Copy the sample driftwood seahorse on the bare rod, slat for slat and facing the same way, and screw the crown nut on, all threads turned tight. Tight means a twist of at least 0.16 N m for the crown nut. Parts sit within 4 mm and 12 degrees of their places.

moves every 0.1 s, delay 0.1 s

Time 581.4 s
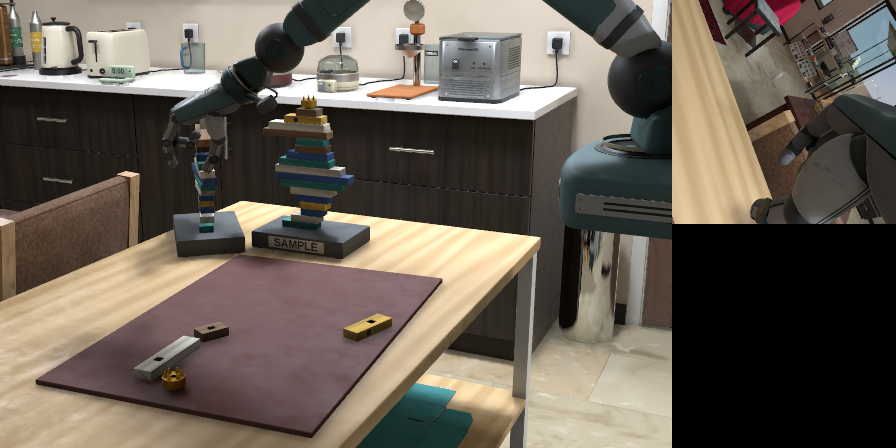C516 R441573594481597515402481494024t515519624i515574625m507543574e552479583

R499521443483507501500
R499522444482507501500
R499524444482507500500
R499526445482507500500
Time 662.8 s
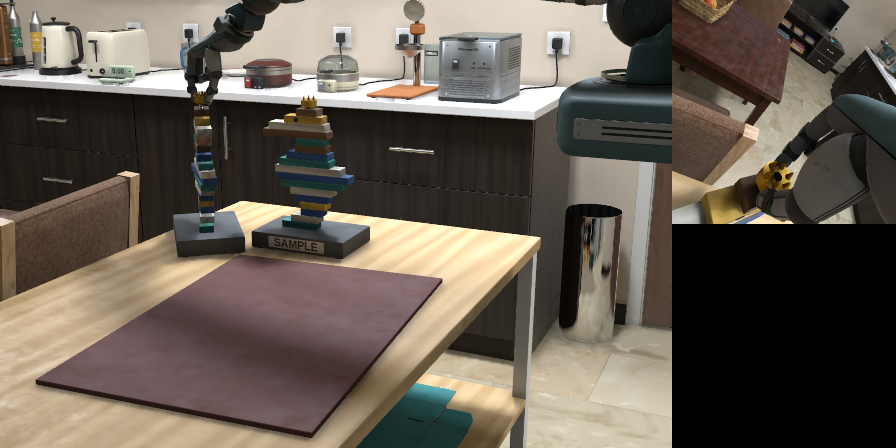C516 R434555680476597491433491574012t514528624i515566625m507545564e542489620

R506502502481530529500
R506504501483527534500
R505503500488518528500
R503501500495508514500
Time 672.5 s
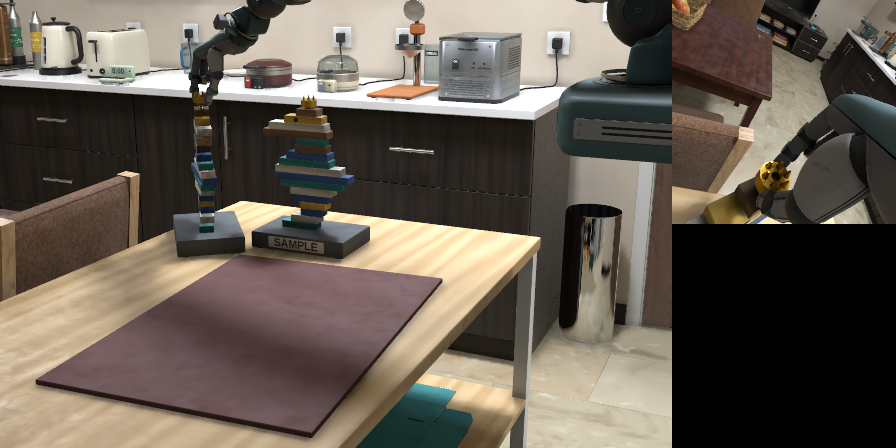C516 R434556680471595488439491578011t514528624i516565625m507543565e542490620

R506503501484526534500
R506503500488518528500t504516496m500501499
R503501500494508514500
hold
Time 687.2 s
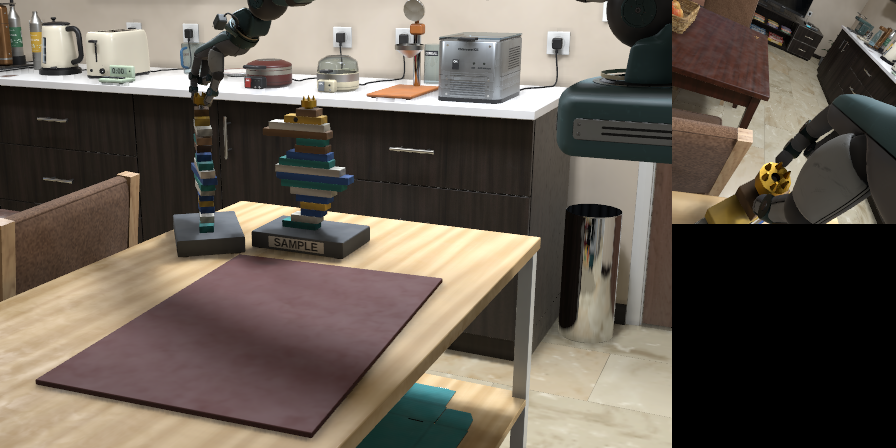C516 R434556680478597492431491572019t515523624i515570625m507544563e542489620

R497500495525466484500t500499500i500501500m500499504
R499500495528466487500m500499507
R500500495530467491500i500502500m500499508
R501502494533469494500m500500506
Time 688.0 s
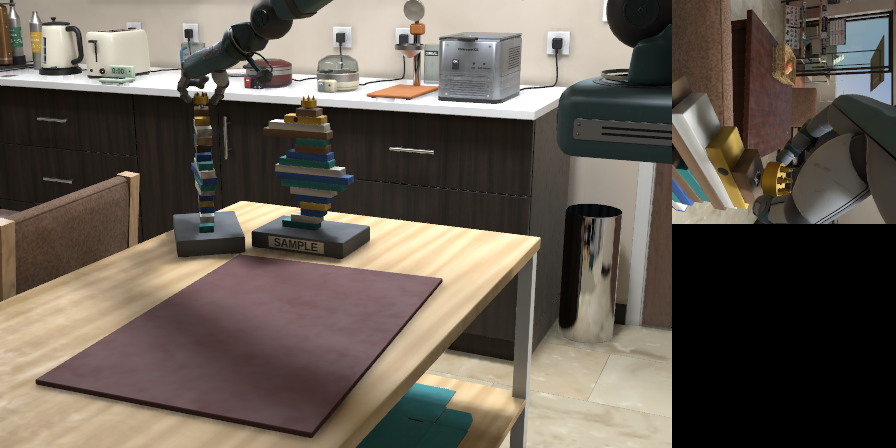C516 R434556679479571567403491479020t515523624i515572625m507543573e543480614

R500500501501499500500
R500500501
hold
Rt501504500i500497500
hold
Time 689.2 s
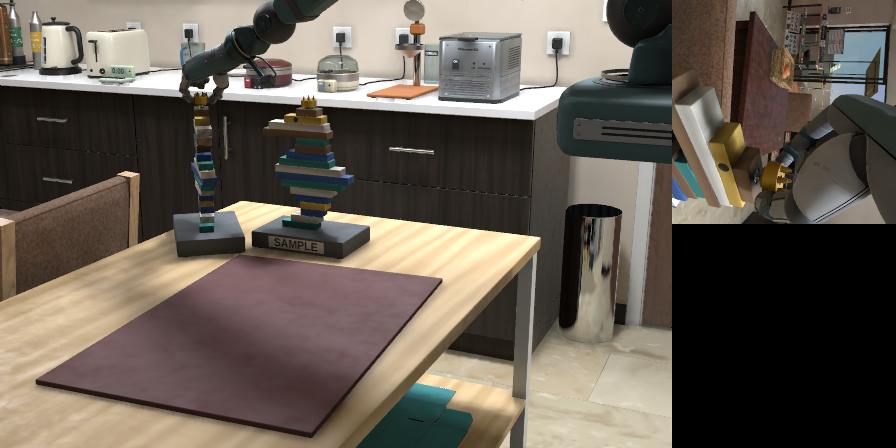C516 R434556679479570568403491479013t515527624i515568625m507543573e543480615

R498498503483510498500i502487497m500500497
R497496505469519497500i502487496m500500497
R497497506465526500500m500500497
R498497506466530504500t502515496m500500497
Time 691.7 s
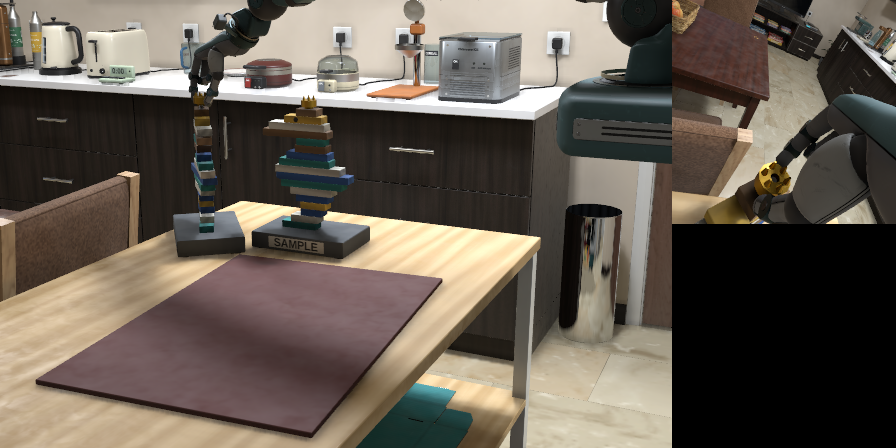C516 R434556680478597492431491572019t514523624i515570625m507544563e542489620

R497500495525466483500t500499500m500500502
R498501495527466487500i500501500m500499506
R499501495530467491500m500499508
R501501494533468495500m500499507
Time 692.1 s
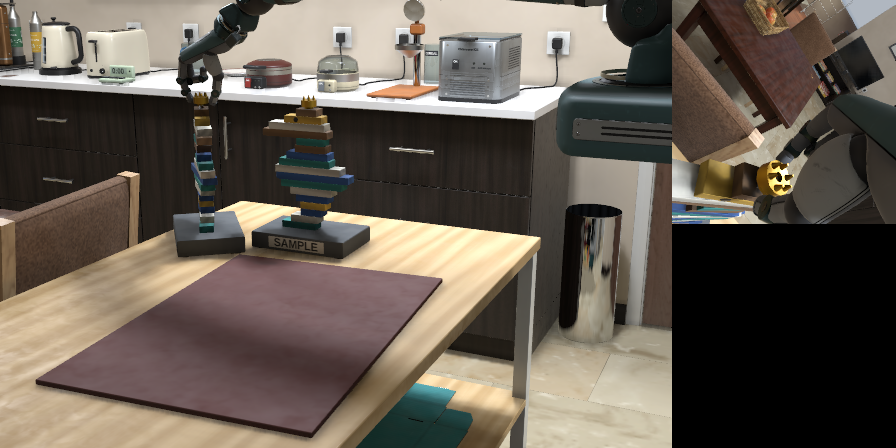C516 R434556680496595532402490518019t514523624i515571625m507543568e540492618

R503503494536471499500t501499500m499501505
R503504494535476502500i500501500m499501503
R503502496522486502500
Rm500500502
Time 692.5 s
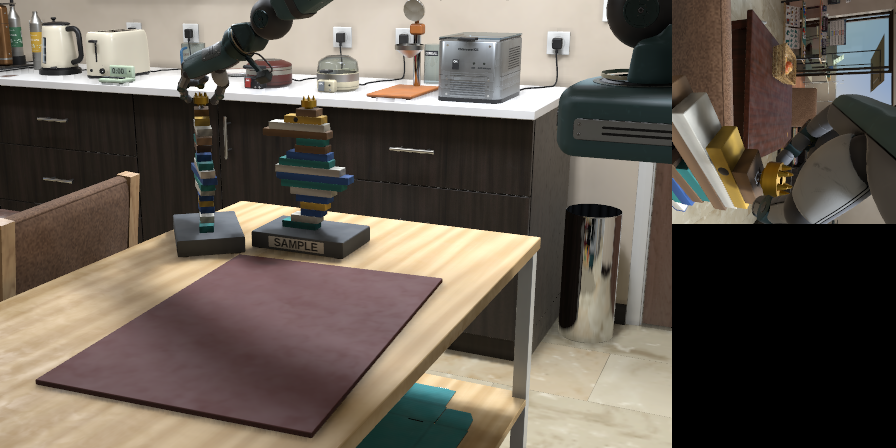C516 R434556679480573566402491481020t515522624i515572625m506543573e542481615

R500500501501499500500
hold
hold
Rt500505500i500497500
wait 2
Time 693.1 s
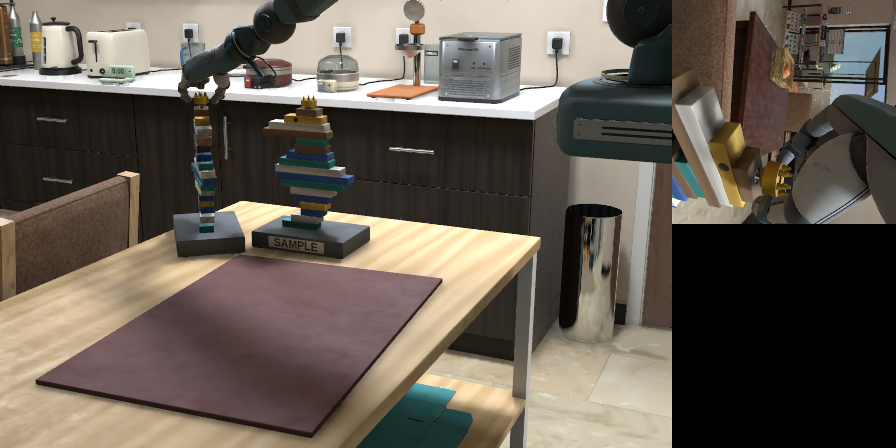C516 R434556679479570568403491479020t515523624i515572625m506543574e543480615

R500500500500500500500t500504500i500497500
hold
Rt500499500i500497500
Rt500502499i500499500
Rt501509498i501493499m500500498
Rt501515496i501488497m500500497
Rt501515496i501487496m500500497
R500500501497502500500t501515496i501486496m500500497
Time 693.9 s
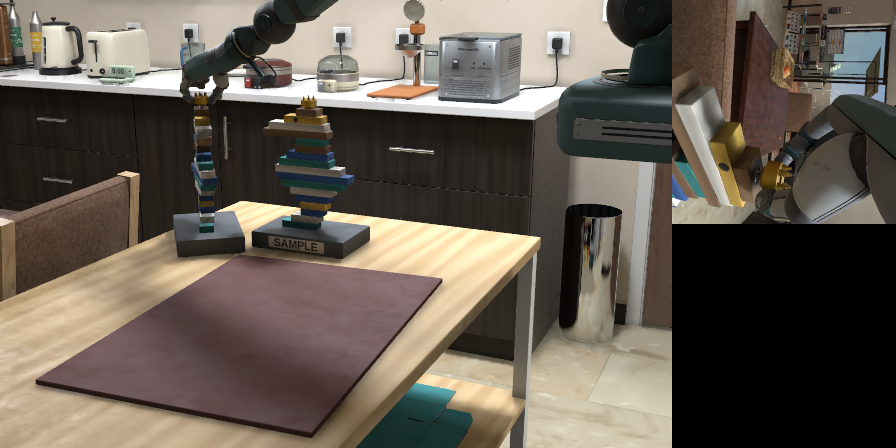C516 R434556679479570568403491479012t515528624i516567625m506543572e543480615

R498498503483510498500m500500497
R497496505470519497500t502515496m500500497
R497496506465526500500m500500497
R498497506466531504500
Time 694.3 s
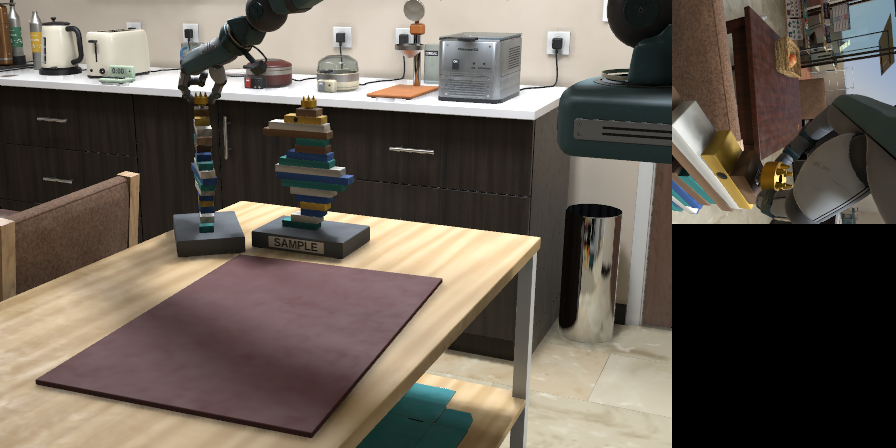C516 R434556679490585551401491495012t515528624i515567625m506543569e541485616

R500498506468533508500m500500497
R501499505471534512500
R502500505474534515500m500500497
R503500504476534519500
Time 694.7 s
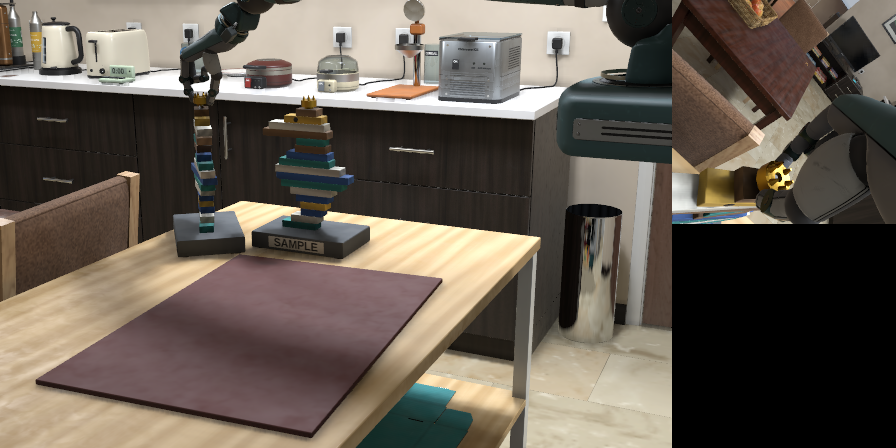C516 R434556680494599508412491547011t515528624i515566625m506543566e540497620

R504501503478533523500
R505502502480531527500i502488497m500501499
R506504502482528532500
R506504501485523533500
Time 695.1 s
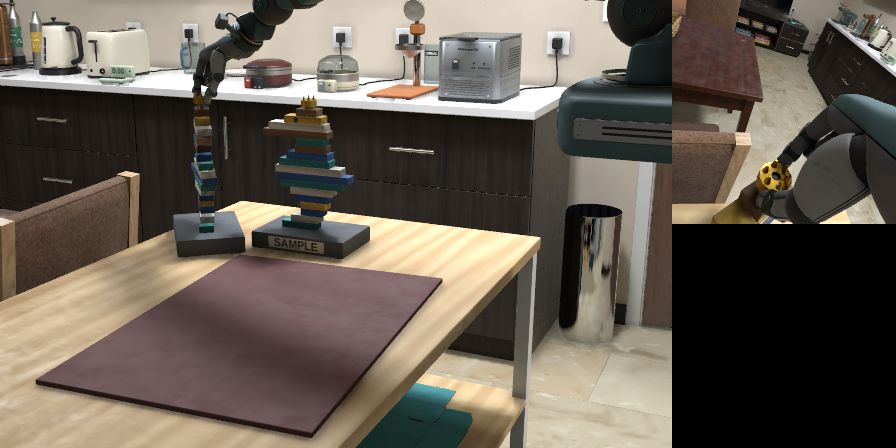C516 R434556680459590486449490586011t514528624i515566625m506544564e544484620

R504503501491513521500
R501501501497504508500
hold
R500500501500500500500
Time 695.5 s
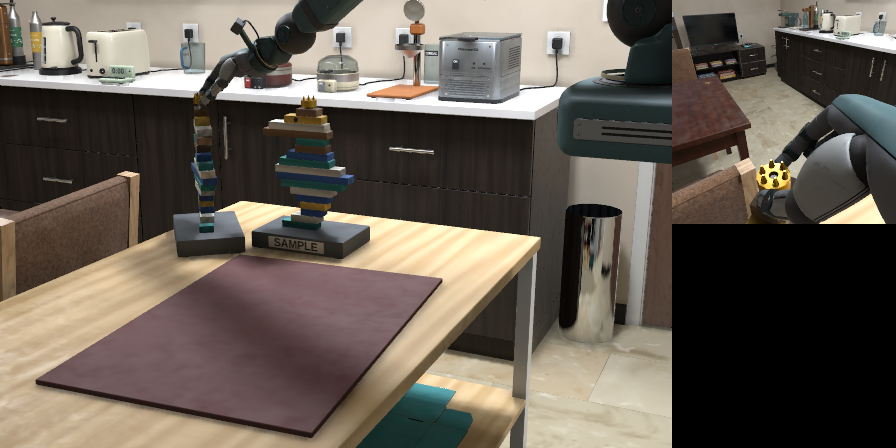C516 R435556680430570486472491596012t514528624i515566625m506544563e546479619

Rt502512497i501491498
R500500501500500499500t501504499i501497499
R499499501501498496500t500499500i500501500
R496498502507490484500t500497500i500503500
R495497501512481472500t500497500i500504500
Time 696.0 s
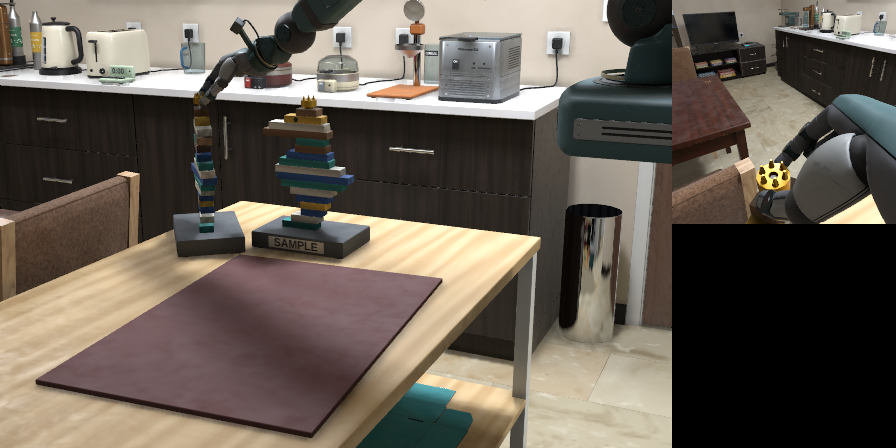C516 R435556680435574486469491595014t514526624i515567625m506544563e545480620

R495498500516475469500t500498500i500502500
R495497499519470471500
R495498498521468475500
R496499496523467480500
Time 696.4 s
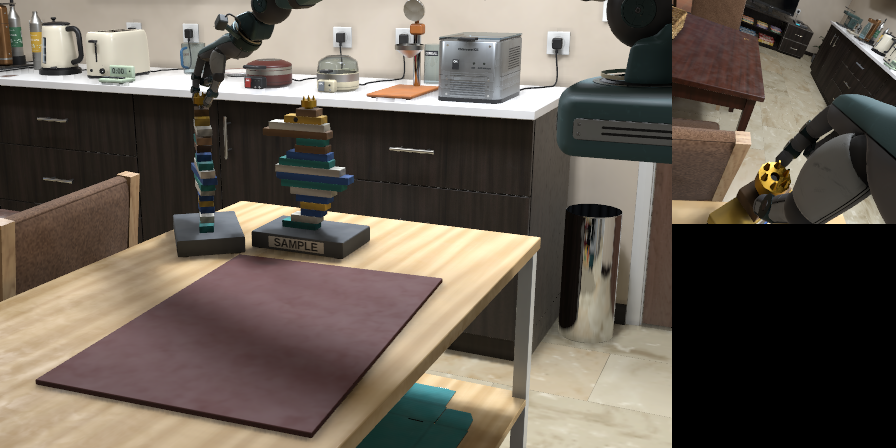C516 R434556680478597492431490572019t514523624i515570625m506544563e541493621

R497500495525466484500t500499500m500500501
R498500494527466487500i500501500m500499505
R500501495530467491500i500502500m500500506
R501502495533468494500t501499500m500500506
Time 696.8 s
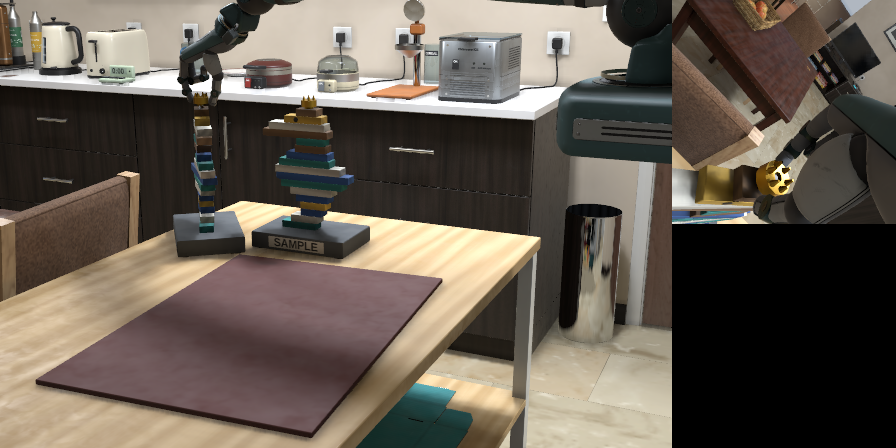C516 R434556680497598521405490531019t514523624i515570625m506544565e540496619

R502503494536471499500m500500506
R503503494535476502500
R503502496522487502500
R501500499508496501500m500500502
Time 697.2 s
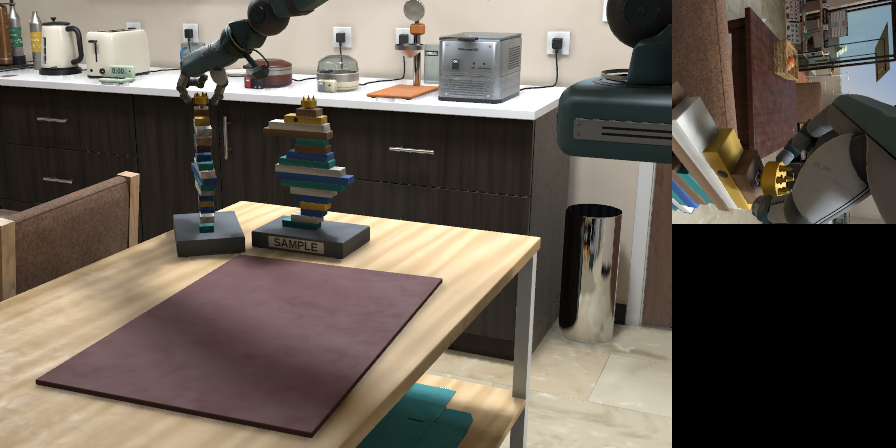C516 R434556679482575563402490483020t515522624i515572625m506543572e542481615

hold
hold
hold
hold
R500501500
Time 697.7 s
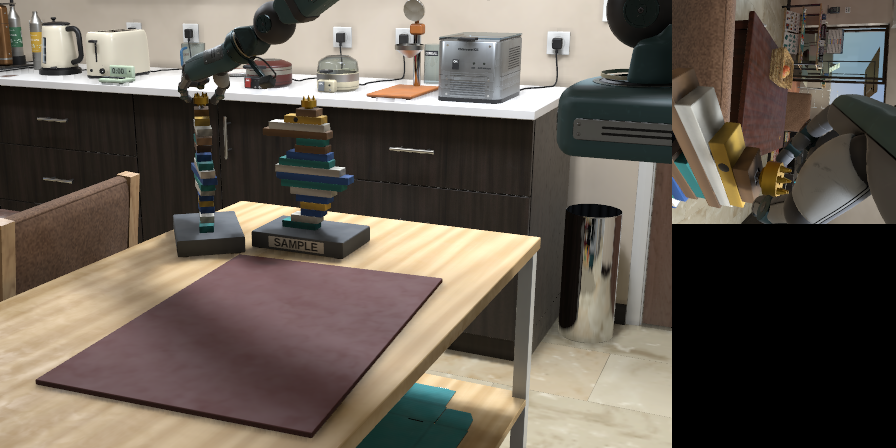C516 R434556679479570568403491479020t515522624i515572625m506543574e543480615

hold
hold
R500500500
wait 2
Rt500505500i500497500
hold
Ri500497500
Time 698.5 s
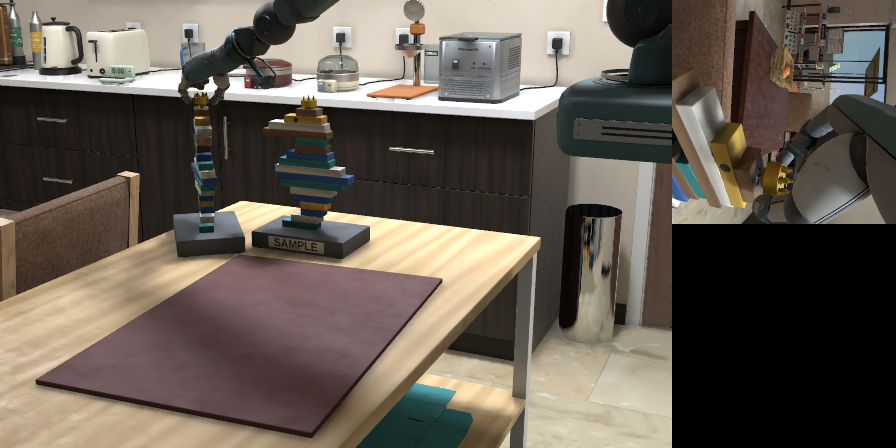C516 R434556679479571568403491479016t515525624i515570625m506543574e543480615

Rt500504500i500497500
Rt500499500i500497500
Ri500496500
Rt500505499m500500499
Rt501512497i501491498m500500497
hold
Ri501491497m500500497
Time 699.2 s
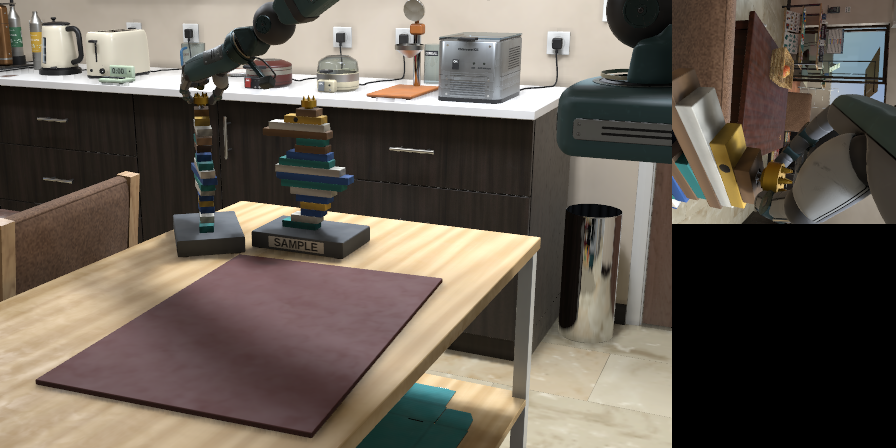C516 R434556679479571568403491479013t515527624i515567625m506543573e543480615

R499499501491505499500t501512497i501489497m500500497
R498497504476515497500m500500497
R497496505466523498500t502513497i502489497m500500497
R498497506465529502500i502488497m500500497
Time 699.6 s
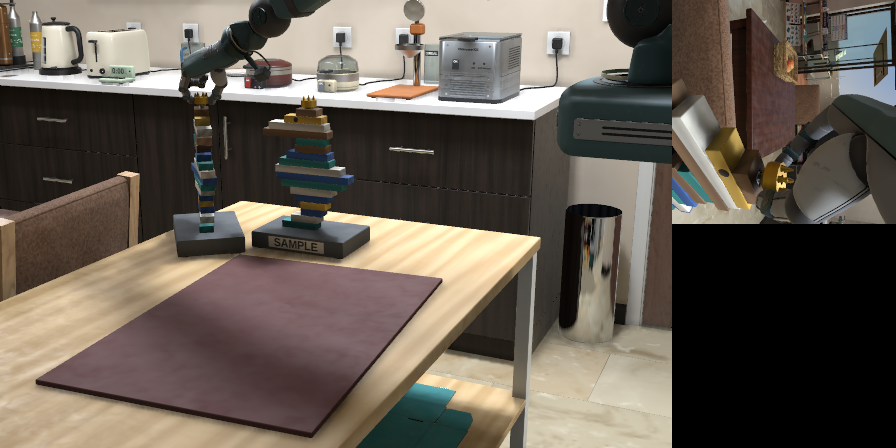C516 R434556679487582556401490490012t515528624i515567625m507544569e542483616

R499498506467532506500t502515496i502487496m500500497
R500498505470533509500t502516496m500500497
R501499505473534513500i501486496m500500497
R503500504475534517500m500501498
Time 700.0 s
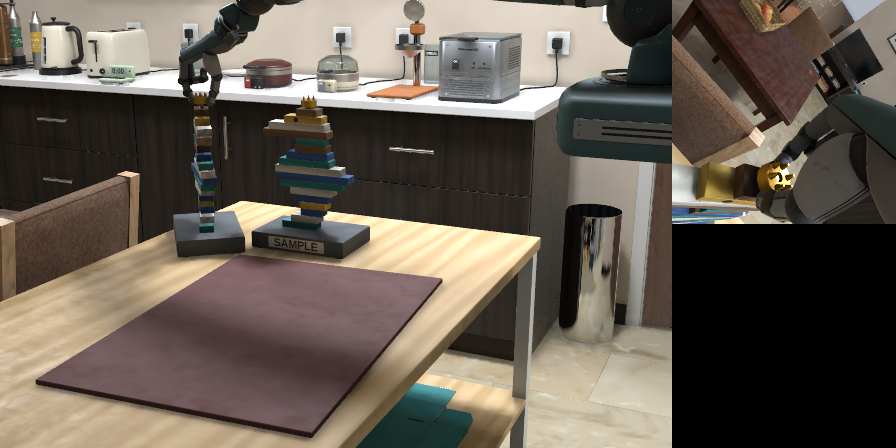C516 R434556680494600508412491547012t514528624i516566625m507544565e540498620

R504501503478534521500i502487497
R505501503479532525500
R505502502481530529500
R505504501484527534500
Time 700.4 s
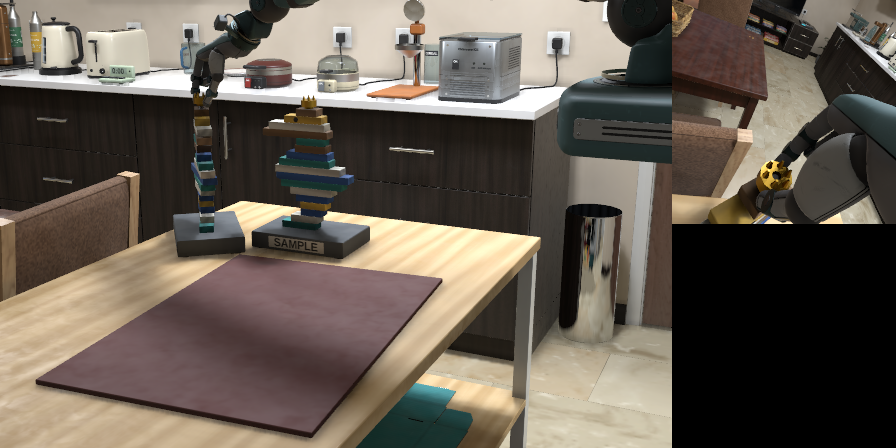C516 R434556680465593487444491582012t514528624i516566625m507544563e543486620

R505503500488519528500
R503502501494508514500
hold
R500500501
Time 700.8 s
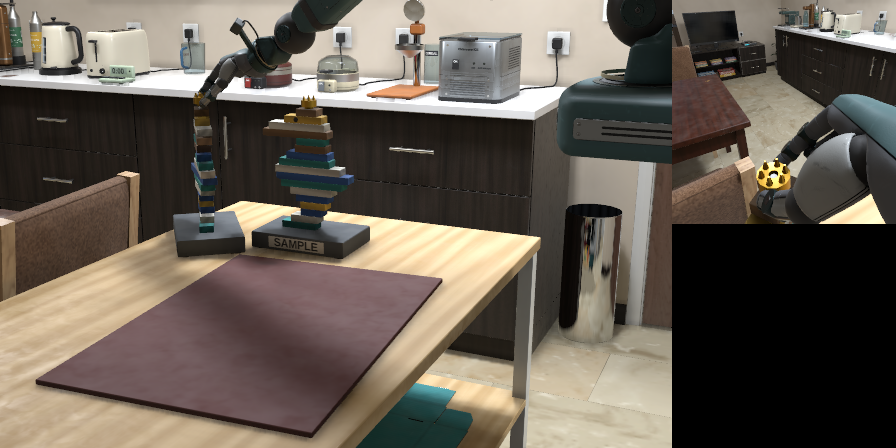C516 R435557680430570486473492596012t514528624i516566625m507544563e546480619

Rt504516496i501487496m500501499
Rt502508498i500493498
R500499501501499499500t499500500i501500500m500499500
R498499501504494490500t500498500i501502500m500499501
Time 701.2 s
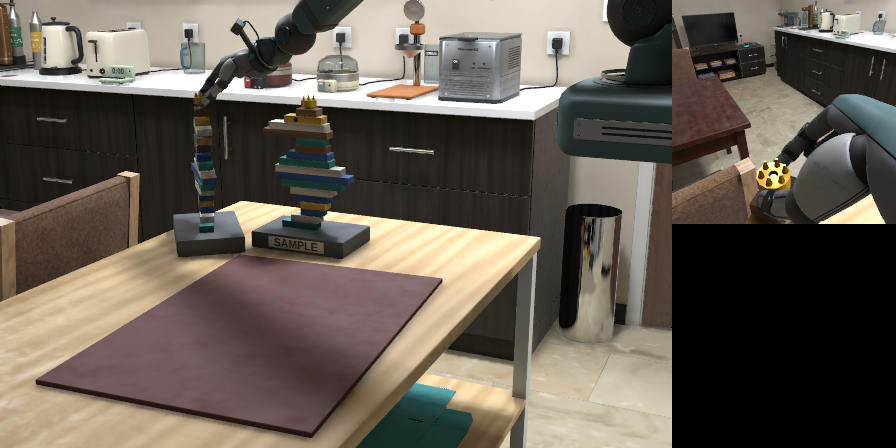C516 R435557680430570486472492596013t514528624i516566625m507545563e546480619

R495497501509486477500t500496500i501504500
R494497500514478470500t500496500i500505500
R495497499518472470500i500503500
R495498498520469473500t500498500m500500501
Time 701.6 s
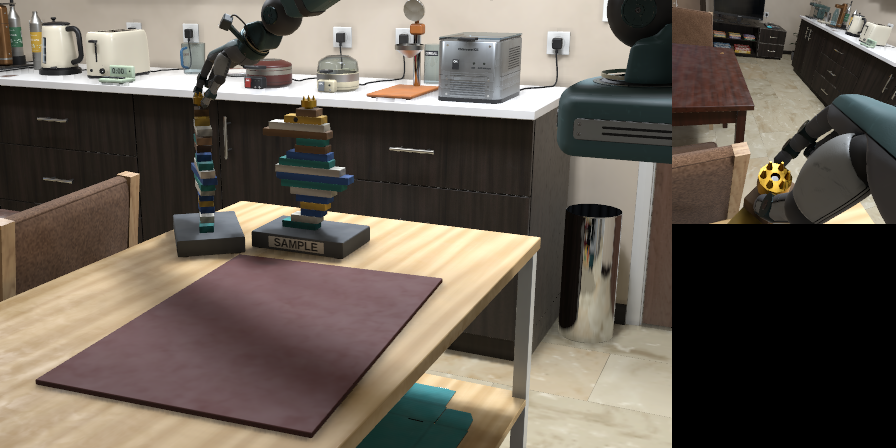C516 R434556680456589486452490587018t514524625i517570625m507544564e544484620

R496498497522467477500t501499500i499500500m500499505
R497499496524466482500i499501500m500500506
R498500495526466486500m500500506
R499501494529466489500m500500506
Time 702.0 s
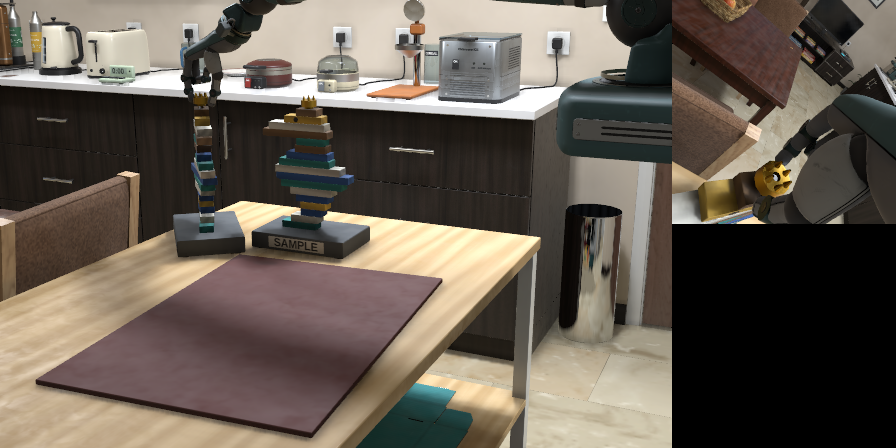C516 R434556680493600506414491550020t514522625i516571625m507544568e540497620

R500501494531468493500
R501502494534470497500
R503503494537473500500
R504503496530481502500
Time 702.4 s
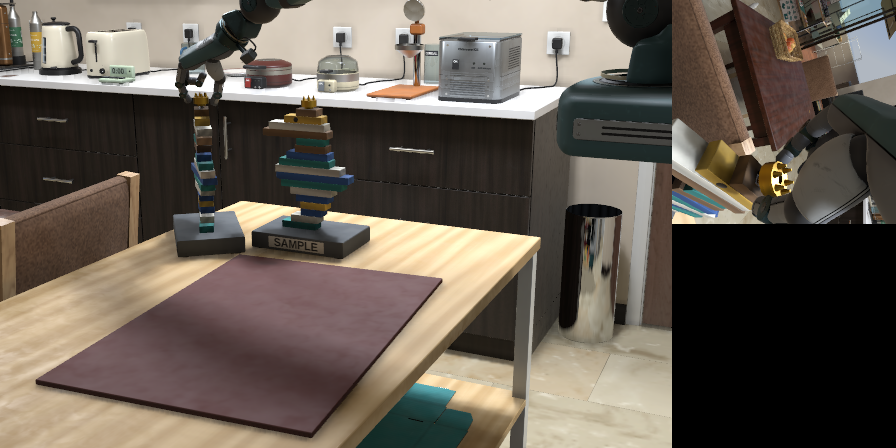C516 R434556679488583554401490493021t515522625i516572625m507543574e542482615

R502501498515492501500
hold
R500500501500500500500m500500501
hold
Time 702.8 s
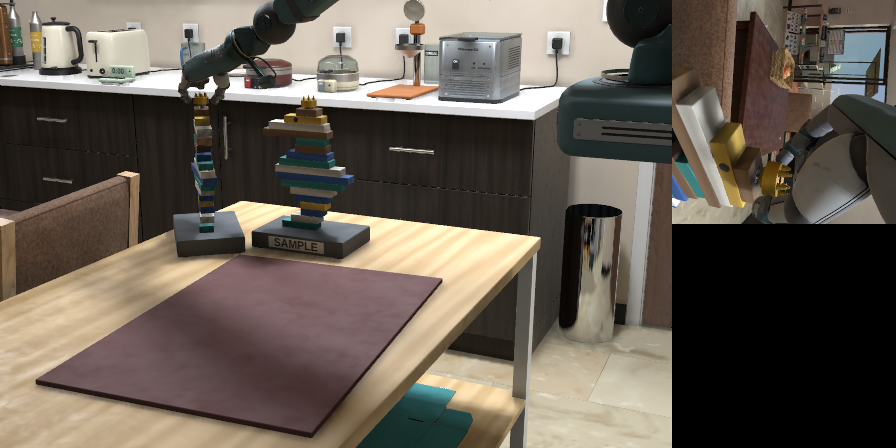C516 R434556679479570568403491478021t515522625i516572625m507543574e543480615

R500500500
Rt500506500i499496500
hold
Ri500495500
Rt500505500i500495500
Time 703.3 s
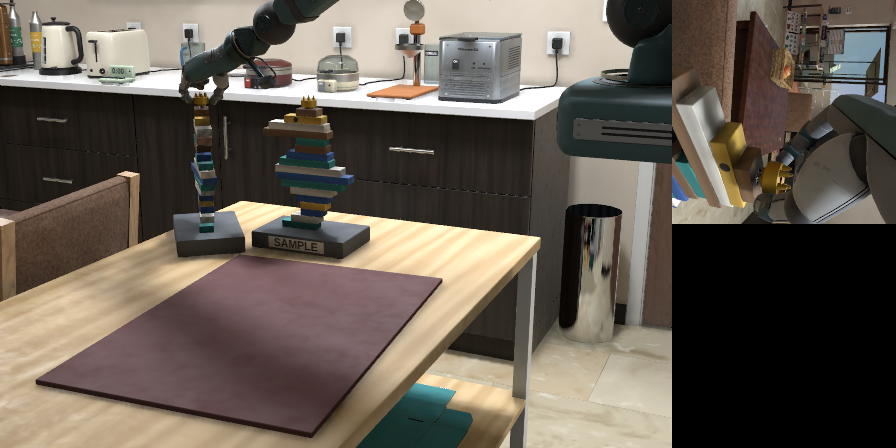C516 R434556679479570568403491479014t515526625i515569625m507543574e543480615

Rt500501500i500499500
Rt501507498i501493498m500500499
Rt501513496i502488496m500500497
Rt502516495i503485495
R499499501491505499500i502486496m500500497
R498497504475515498500m500500497
R497497505466524499500t502516496m500500497
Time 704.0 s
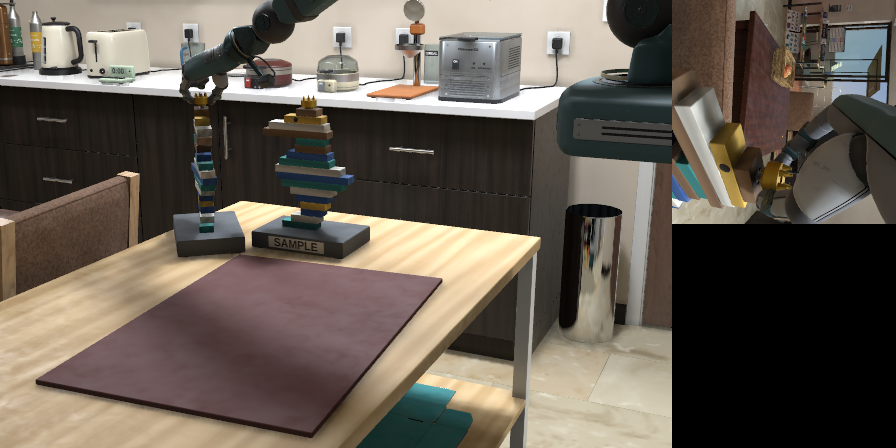C516 R434556679483577561402490486012t515528624i516566625m507544571e542483616

R498497506465528502500m500500497
R499498505467531505500
R500499505470533509500m500500497
R501499505473534514500
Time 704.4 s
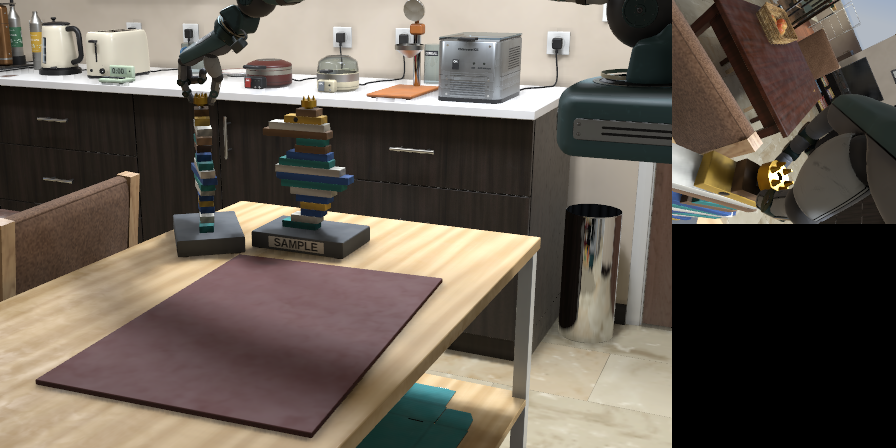C516 R434556680497597523404491527012t514528624i516566625m507544568e540495619

R503500504475535517500m500500497
R503501504477534521500
R504502503479533525500
R505503502481530529500t505516496m500501498
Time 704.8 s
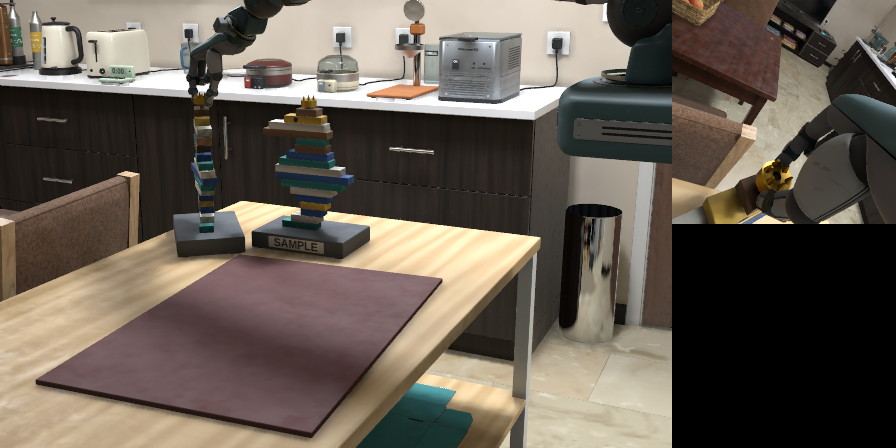C516 R434556680471595488439491578012t513528624i516566625m507544564e543487620

R506504501484526534500
R505503500489519528500
R502501500494508514500
R500500501
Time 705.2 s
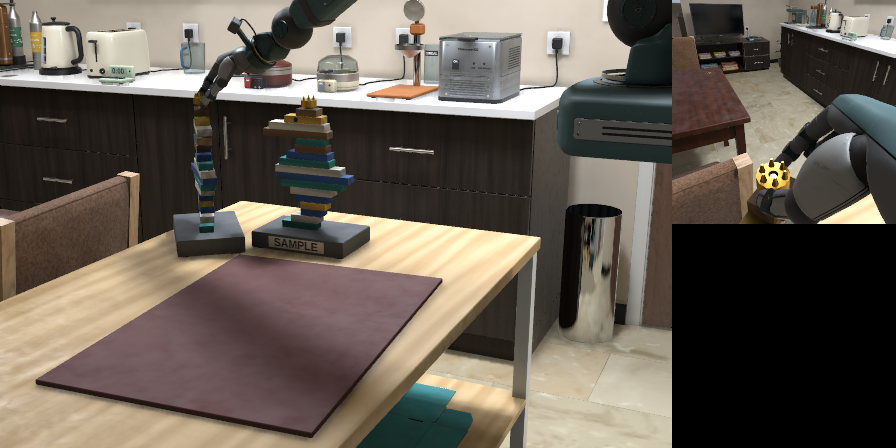C516 R435557680431571486472492596012t515528624i516566625m507545563e546480619

hold
hold
R500499501501499499500t502508498i501494499
R499499501502498496500t500501500i500500501
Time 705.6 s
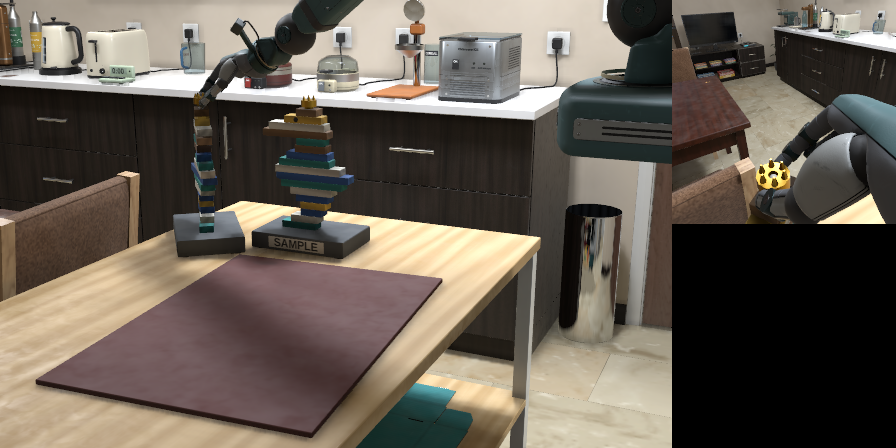C516 R435557680431571486472492596012t515528625i516566625m507545563e546480619

R496498501507490484500t500498500i500502500
R494497501512481473500t500496500i500504500
R494497500516475469500i500504500
R495497499519470471500i500501500
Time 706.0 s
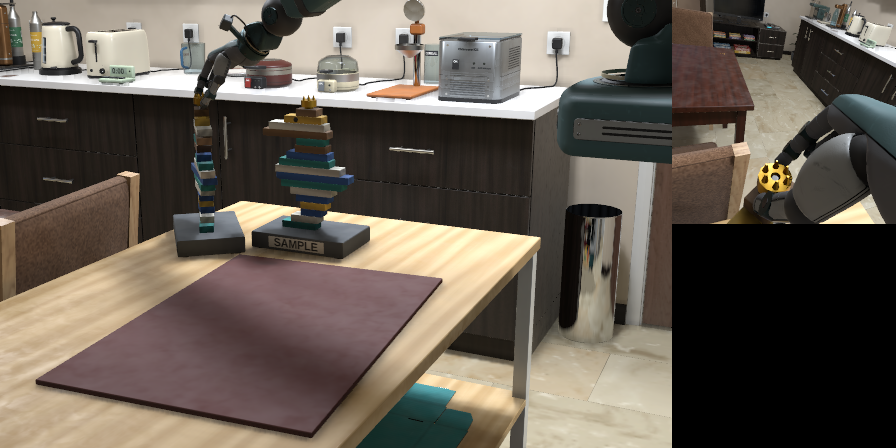C516 R434556680456589486452490587017t515524625i516569625m507545563e544483620

R496497497521468475500t500499500
R496499496523466480500
R497500495526465484500t500498500i500501500m500499502
R498501495527466487500m500499506
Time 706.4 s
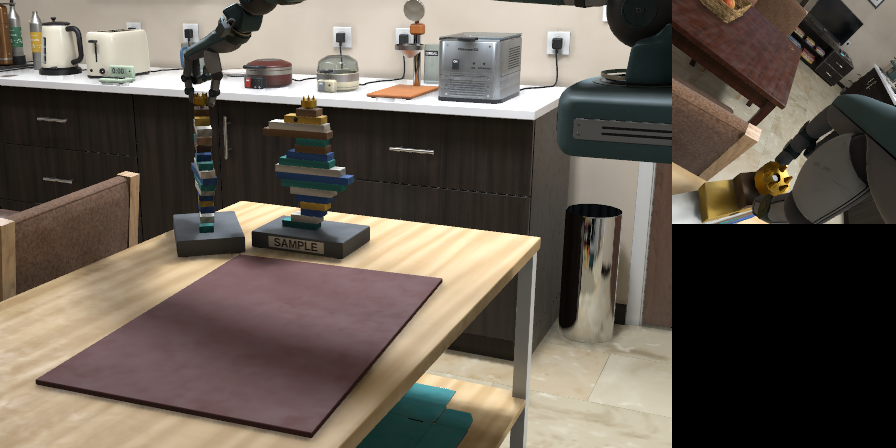C516 R434556680493600506414490550019t515523625i516569625m507545563e540497620

R500500495530467491500t500499500i499502500m500498507
R501502494533469495500m500499507
R502503494535472499500i500501500m499500506
R503503494535476501500m500500502
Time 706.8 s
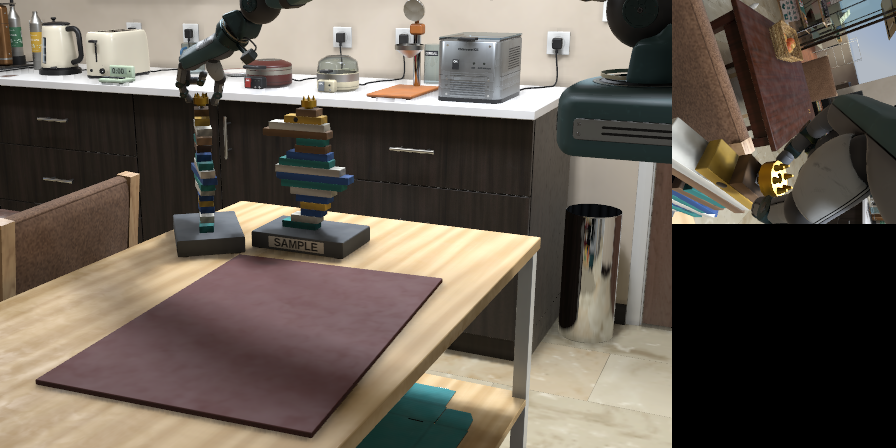C516 R434556679490587549401490498020t515521625i515571625m507542571e541487617

R503502497523486501500m500501502
hold
hold
R500500500m500500501
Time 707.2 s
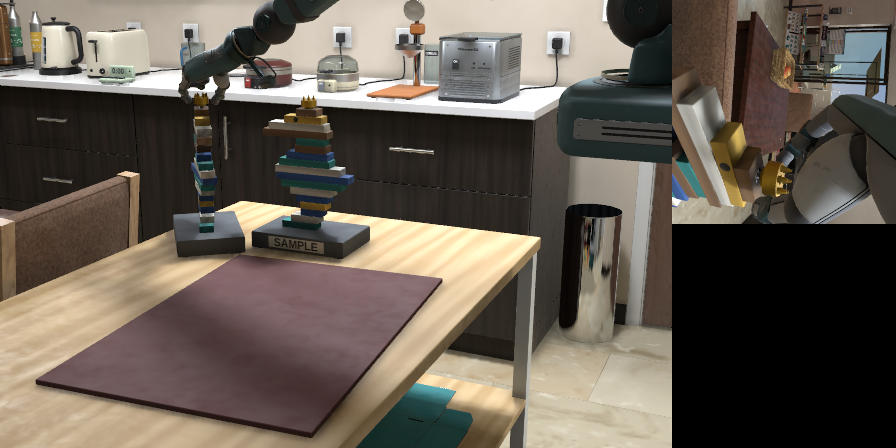C516 R434556679479570568403492479021t515521625i515571625m507543573e543480615

Rt501506500i500496500
hold
Rt500506500i500496500
Rt500505500i500496500
Rt500503499i500498499
